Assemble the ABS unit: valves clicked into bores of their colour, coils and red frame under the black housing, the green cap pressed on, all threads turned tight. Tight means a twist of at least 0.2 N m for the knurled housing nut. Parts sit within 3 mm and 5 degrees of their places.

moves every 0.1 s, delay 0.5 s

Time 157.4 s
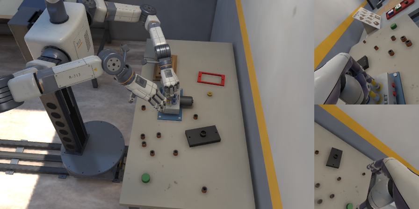C551 R491696411500600500599500484096t515488623i521606624m504606625r487607622l472604602e391650380 L513764478508596473474528593000t521456580i517449626m506456574r490460566l478461559e485724593

L501522502i500505498
L501522503i501506498
hold
L501521503
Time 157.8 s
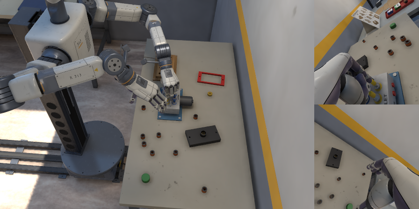C551 R491696411500600500599500484096t515488623i521606624m504606625r487607622l472604602e391650380 L513764478507596474474527593000t521456580i517450625m506456574r490460566l478461559e486723593

hold
L501520503
L500514503
L499507503
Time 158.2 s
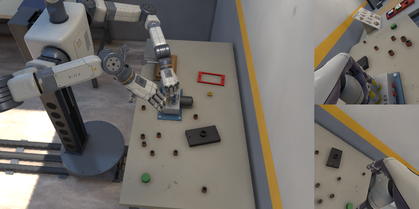C551 R491696411500600500599500484096t515488623i521606624m504606625r487607622l472604602e391650380 L513764478508596472475529592000t521456580i517451625m506456574r490460566l478461559e485724593

L499504502
L500503501i501506498
L501507501i501505498
L501511502
L501517504
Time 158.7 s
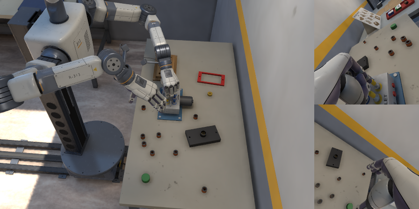C551 R491696411500600500599500484096t515488623i521606624m504606625r487607622l472604602e391650380 L513764478508596473475529592000t521456580i517450625m506456574r490460566l478461559e485724593

L501522505i500504499
L502523503
L504521499i500502499
L502518500
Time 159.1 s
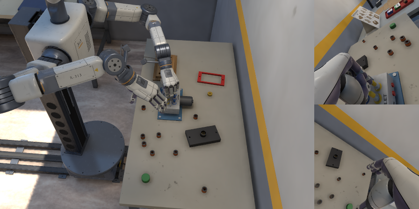C551 R491696411500600500599500484096t515488623i521606624m504606625r487607622l472604602e392650380 L513764478507596474474527593000t521456580i518454624m506456574r490460566l478461559e486723593

L501518503
Li500499500
L501518504
Li500499500
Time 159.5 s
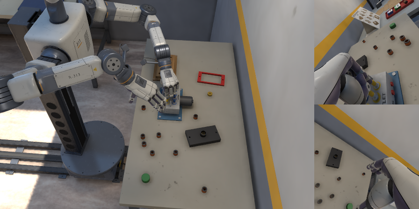C551 R491696411500600500599500484096t515488623i521606624m504606625r487607622l472604602e391650380 L513765478508596473475528592000t521456580i517453624m506456574r490460566l478461559e485724593

hold
Li500499500
L501512502i500501500
L500502500
L500495500i500501500
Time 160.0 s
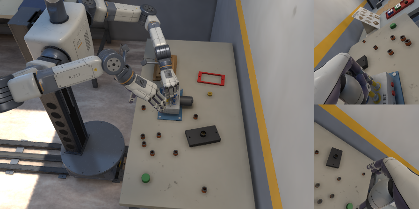C551 R491696411500600500599500484096t515488623i521606624m504606625r487607622l472604602e391650380 L513765478508596473475528592000t521457581i518455624m506456574r490460566l478461559e485724593

L501490502i500499500
L501489509
L502494518i500498501
L502501518i500498501e495495515
L502506510e497497509
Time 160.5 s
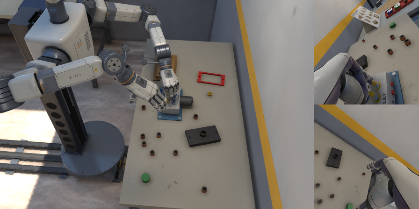C551 R491696411500600500599500484096t515488623i521606624m504606625r487607622l472604602e391650380 L513765478507596475474526593000t521456580i517454624m506456574r490460566l478461559e485724593

L501509503
L500512503
L500514504
L500518504i499499500
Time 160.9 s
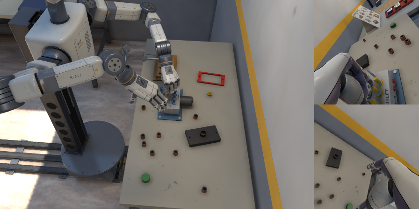C551 R491696411500600500599500484096t515488623i521606624m504606625r487607622l472604602e391650380 L514762482507597475474526593000t521456580i518454624m506456574r490460566l478461559e485722596

L501520503
L501519502
Li499498501
Li500499500
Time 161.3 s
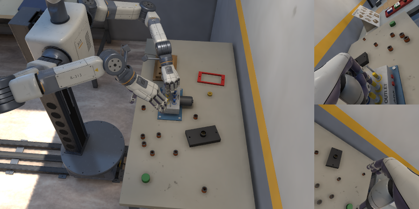C551 R492696411500600500599500484096t515488623i521606624m504606625r487607622l472604602e391650380 L514764484507596474474527593000t521456580i518452625m506456574r490460566l478461559e484722598

Li499498501
L501514503i500499500
L501506501
L501498500
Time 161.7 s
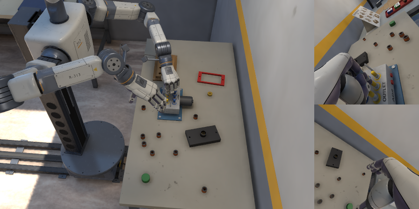C551 R491696411500600500599500484096t515488623i521606624m504606625r487607622l472604602e391650380 L514766484508596473475528593000t521456580i517453624m506456574r490460566l478461559e483723599

L501491501i500502500
L501488505
L501491513i500502499
L500498519i500501500
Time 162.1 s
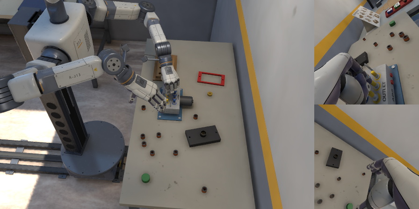C551 R491696411500600500599500484096t515488623i521606624m504606625r487607622l472604602e391650380 L514766485508596473475528593000t521456580i517451625m506456574r490460566l478461559e483723599

L501504516
L501507507i500501500
L501510503i500500501
L500513503
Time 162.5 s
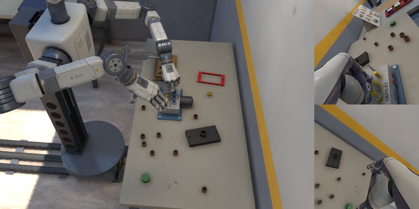C551 R492696411500600500599500484096t515488623i521606624m504606625r487607622l472604602e392650380 L514763486507597475474526593000t521456580i517452625m506456574r490460566l478461559e483721599

L500516504
L500520504
L500520503
hold
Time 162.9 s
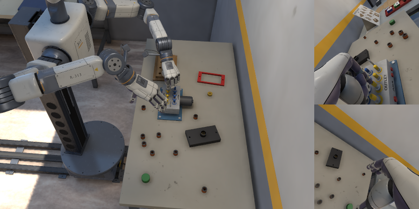C551 R492696411500600500599500484096t515488623i521606624m504606625r487607622l472604602e391650380 L515764491507597475474526593000t521456580i517453624m506456574r490460566l478461559e481721604

hold
L500506501
L500498501
L501492502i500499500
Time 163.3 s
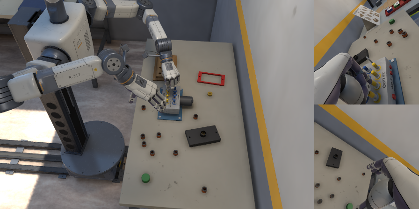C551 R491696411500600500599500484096t515488623i521606624m504606625r487607622l472604602e391650380 L515766492508596473474528593000t521456580i517452625m506456574r490460566l478461559e480722604

L501488506
L500491515e496490512
L501497521i500498501
L501503516i500498501
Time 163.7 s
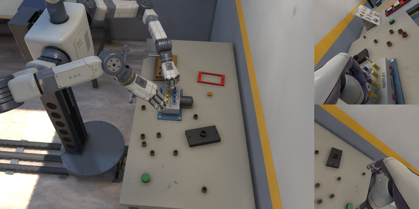C551 R491696411500600500599500484096t515488623i521606624m504606625r487607622l472604602e391650380 L514765492507596474474527593000t521456580i517452625m506456574r490460566l478461559e480722604

L501507507
L500511502
L500513501
L500516502i499500500
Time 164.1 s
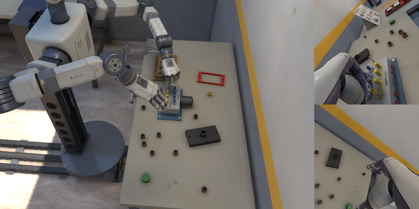C551 R492696411500600500599500484096t515488623i521606624m504606625r487607622l472604602e391650380 L515762495507597475474526593000t521456580i518454624m506456574r490460566l478461559e480720607

L500520503
L500519503
L501516501
hold
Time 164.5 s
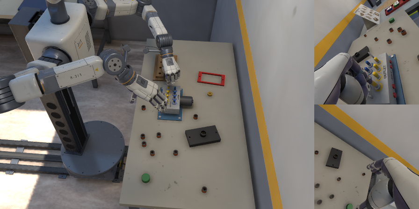C551 R492696411500600500599500484096t515488623i521606624m504606625r487607622l472604602e391650380 L515764498507596475474526593000t521456580i518452624m506456574r490460566l478461559e478719610

hold
hold
L501515503i500499500
R502502497500501500500
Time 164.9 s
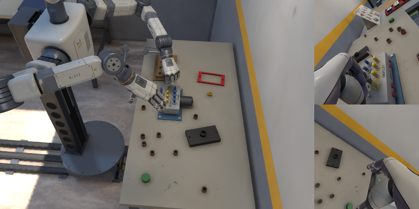C551 R491696411500600500599500484096t515488623i521606624m504606625r487607622l472604602e391650380 L515766499508596473475528593000t521456580i517452625m506456574r490460566l478461559e477720610

R500503492500503500500
R498505485501505500500 Li499498501
R496508480502506500500e489509494
R493511475502508500500e486512493
R491514472502509500500e484516492
R490518471503511500500e484521491
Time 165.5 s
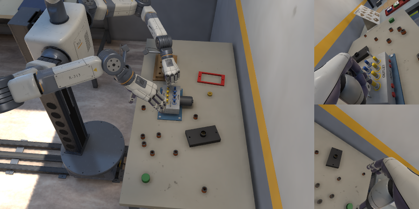C551 R491696410500600500599500483096t515488623i521606624m504606625r487607622l472604602e391650380 L515766498508596473475528593000t521456580i517453624m506456574r490460566l478461559e477721610

R490523470504511501500e484524491
R489528471504512501500e485528490 Li500499500
R489532474505511501500e487532490
R490536480505511502500e489535489
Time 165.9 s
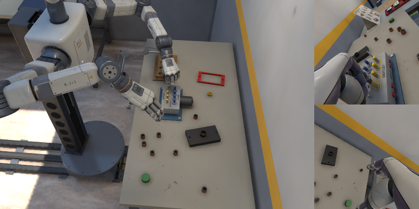C551 R488699403501600502597500475096t515488623i521606624m504606625r487607622l472604602e387654377 L515766498508596473475528593000t521456580i517452625m506456574r490460566l478461559e477720610

R493540485506510502500e494538490
R497543493506508502500e499540491
R501545501506506503500e504543491
R505545510505504503500e510542492
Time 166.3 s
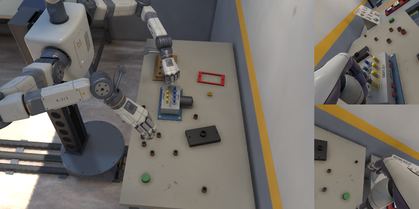C551 R483707391501600507592502461096t515488623i521606624m504606625r487607622l472604602e381664373 L515766498508596473475528593000t521456580i517452625m506456574r490460566l478461559e477721610

R509543517504503503500e516540493
R513541525504501503500e522540494
R516538531503499502500e528538497
R519533536501497502500e531530498
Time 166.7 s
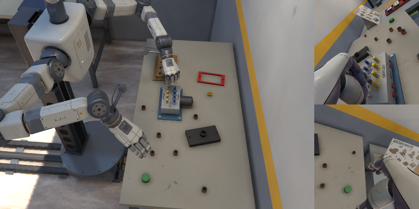C551 R479722385501599516586507449096t515488623i521606624m504606625r487607622l472604602e377679369 L515766498508596473475528593000t521456580i517453624m506456574r490460566l478461559e477721610

R520528539499496501500e536525501
R521522542497494501500e539520502
R520519542496493500500e539515504 Li499497500
R519514540495493499500e538508505
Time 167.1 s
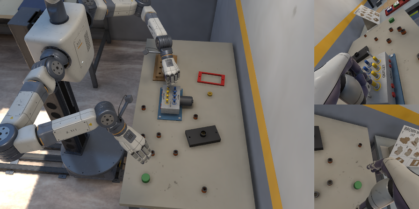C551 R481739392498597522583514446096t515488623i521606624m504606625r487607622l472604602e383695367 L515766498508596474474528593000t521456580i517453624m506456574r490460566l478461559e477720610

R517511538495494499500e537505506
R516508535494494499500e535501506 Li499496500
R514506531493494498500e534497508
R512504526493494497500e529495508 Li499495501
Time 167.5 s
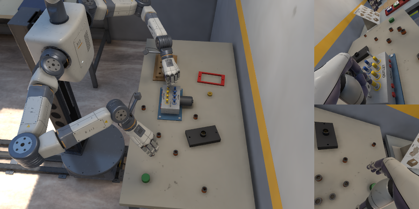C551 R488751407495597522585515450096t515488623i521606624m504606625r487607622l472604602e397706367 L515766498508596474475528593000t521456580i517453624m506456574r490460566l478461559e477721610

R510503522493494497500e524496507 Li499495501
R509501518494495498500e521493506 Li499494501
R508500515495496498500e518494506 Li499494501
R506501511496497498500e514493505 Li499493501
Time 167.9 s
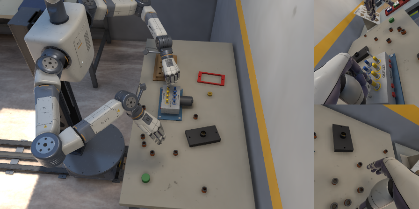C551 R494755421495599514590511457096t515488623i521606624m504606625r487607622l472604602e412709369 L515766498508596474475528593000t521456580i517453624m506456574r490460566l478461559e477721610

R504501507497498499500
R504501503 Li498493501
R503501501 Li498493501
Li498492501
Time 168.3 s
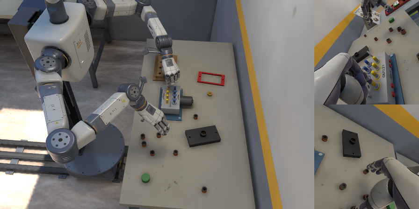C551 R498756430498600505593503464096t515488623i521606624m504606625r487607622l472604602e423706372 L515766498508596474475528593000t521456580i517452624m506456574r490460566l478461559e477720610

hold
hold
Li498492501
hold
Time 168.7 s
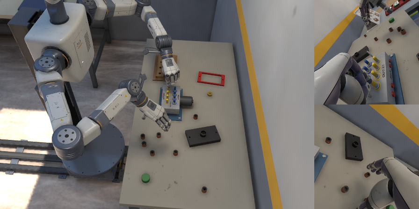C551 R499756434500600500594500467096t515488623i521606624m504606625r487607622l472604602e427705374 L515766499508596474475528593000t521456580i517451625m506456574r490460566l478461559e477721610

R504502499 Li498492501
R505503499 Li498490502
hold
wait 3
Ri499500500m500490500r500497501
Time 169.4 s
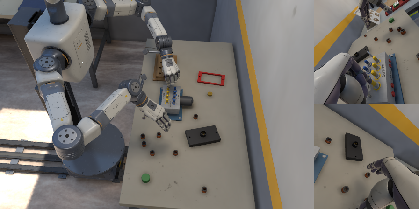C551 R499756434500600500594500466096t515488623i521606624m504606625r487607622l472604602e427705374 L515766499508596474475528593000t521456580i517451625m506456574r490460566l478461559e477721610

Ri497500500m500466493r500476499l501488505
Ri495500500m501445471r501442481l504457504
Ri495500500m502451457r502440455l507437481
Rm502473461r503462450l506450456
Rm501492479l503478459
Rm501498493r501499489l500498478
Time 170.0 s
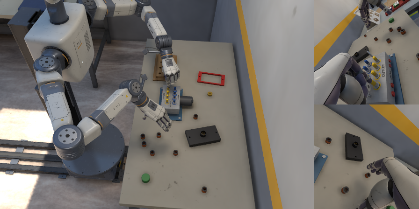C551 R499756434500600500594500467096t515488623i521606624m504600625r487605622l472604602e427705374 L515766499508596474475528593000t521456580i517450625m506456574r490460566l478461559e477721610

Rm500499495r500500498l500501491
Rm500500496r500500496
hold
Rr500501497
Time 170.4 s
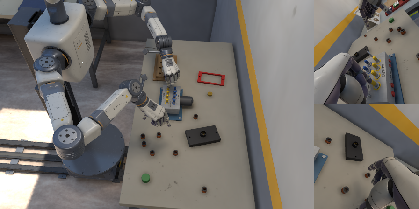C551 R499756434500600500594500466072t515488623i515605624m506544581r490540576l479538575e427705374 L515766499508596474475528593000t521456580i517450625m506456574r490460566l478461559e477721610

Rr500500499 Li498492501
R502503499t500504501i500492501r500500499
R502511500t500512502i500483502 L501509501
R502523500t500511501i500484501 L501502501
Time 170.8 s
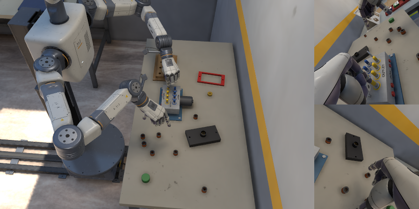C551 R499756434500600500594500467072t515488623i515605624m506544575r490540568l478539560e427705374 L515766499508596474475528593000t521456580i517450625m506456574r490460566l478461559e477721610

R503535500t500513500i500487500 L502495500
R502541499t500510500i500488500 L502488500
R500538499t500511500i500487500 L501481499502500500500i499495501
R499531500t500512500i500488500e501510503 L500476499504500501500i500503499
R500519500t500511500i500495500e501503501 L499472499506500502500i501505499
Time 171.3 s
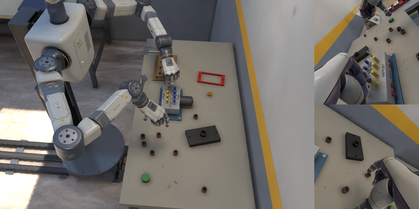C551 R499759434500600500594500466058t515495625i515593625m506544574r490540566l479539560e427705374 L515766499508596474474527593000t521456580i517449625m506456574r490460566l478461559e477721610

Rt500510500i500496500e501501501 L500472499507500502500i501504499
Rt500499500i500497500 L500481499
Rt501511498i502483497m500500498r500500498l500501498
Rt500502500i500499500m500499500r500501500l500501500 L500499500
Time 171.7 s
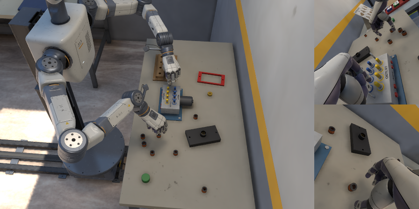C551 R500773434500600500594500467037t515509625i515577625m506544574r490540566l479539560e427712375 L515760499507597476474524593000t521456580i516447626m506456574r490460566l478461559e478719610

Rt501518497i502487497m500500499r500500499l500500499
Rt499499500i498508501m500500501r500500501l501500501
Ri499506501 L500501500
Rt499493501
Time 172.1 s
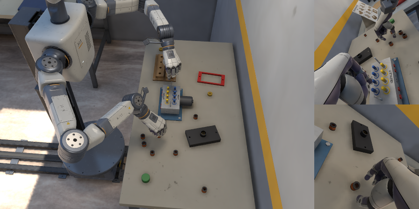C551 R500777433500600500594500466025t515517625i515571625m506544574r490540566l479539560e427713376 L515751499505599483474517595000t521456580i517452625m506456574r490460566l478461559e481712608

R498499500
L500501500
hold
hold
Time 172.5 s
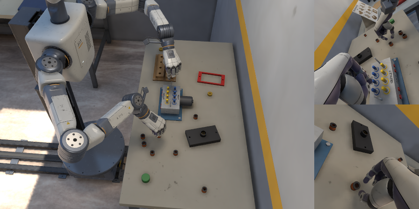C551 R500777434500600500594500467012t516527623i516565624m506543573r490540566l479539559e427713376 L515751499505598483474517595000t521456580i517452625m506456574r490460566l478461559e481712608

hold
Lt500499504i499496501
Lt499504522i498479504
Lt496524541i497459503
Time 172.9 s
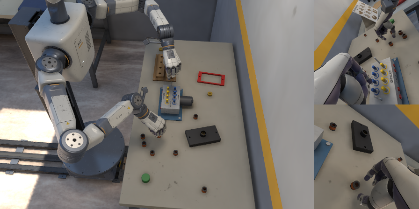C551 R500776434500600500594500466020t515522624i515571625m506543574r490540566l479539560e427713375 L515751499505598483474517595000t521456580i517452625m506456574r490460566l478461559e481712608

Lt495548538i499454500l501500500
Lt496551520i500462495
Lt498532504
Lt499515498
Lt499506499
hold
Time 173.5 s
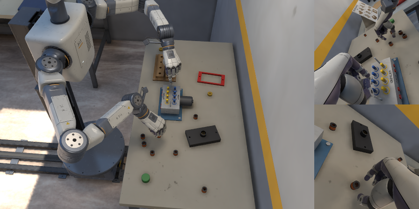C551 R500776434500600500594500466020t515522624i515571625m506543574r490540566l479539560e427713375 L515751499505598483474517595012t519467613i515423629m506456574r490460566l478461559e481712608

hold
R504507503 L492507496502497501500t500496501i500502500
R508514506 L482515490503493502500t500486501i500512500
R508516506 L472523484504489502500t500486501
R505514503 L467527481505487502500t500489500
R502512501 L462531479505485503500t500491499i500509499
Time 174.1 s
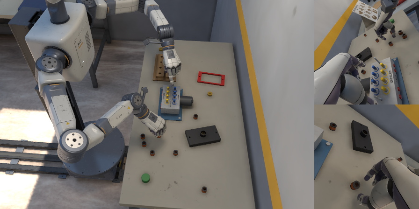C551 R500777434500600500594500466020t515522624i515571625m506543574r490540566l479539560e427713375 L515751499505598483474517595070t515512623i515398625m506456574r490460566l479461559e481712608

R500510500 L460531478505484503500t500488500i500513500
R500506500 L461530478505484502500t500487500i500514500e507526466
L463528479505485502500t500488500i500511500
L469525482505488502500t500490500i500505500
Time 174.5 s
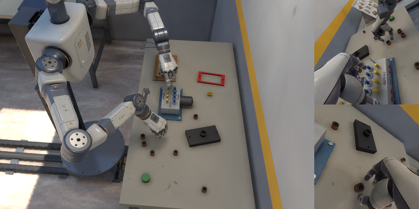C551 R502781435500600500594500467020t515522624i515571625m506543574r490540566l479539560e430715377 L509756496504599487465513593053t515500625i515409626m506456574r490460566l479461559e482714605

L476519486504490502500t500501500i499500500
L486511492t500499500i500505500m500500499r500500499l500500499
Lt500497500i500502500m500500501r500500499l501500500
Lt500496500i500503500m500500499
